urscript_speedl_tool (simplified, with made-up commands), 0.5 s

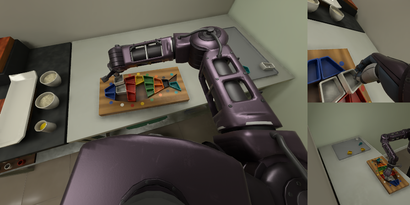R -185 428 341, 1 100 3, -66 -1 75, 0, tips 12 34 105, 19 46 105, 6 44 106, -8 36 47, -18 35 43. Base. Camera 500, 0 91 41, 100 0 0

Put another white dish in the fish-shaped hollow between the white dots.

speedl(in_tool([-0.002, -0.002, 0.001, 0.00, 0.00, 0.00]), a=5)
rq_move(255)
set_thumb([-0.003, 0.000, -0.001])
set_index([0.002, 0.001, 0.001])
set_middle([0.001, -0.002, -0.001])
set_ring([0.000, 0.000, 0.000])
set_little([0.000, 0.000, 0.000])
set_base([0.000, 0.000, 0.000])
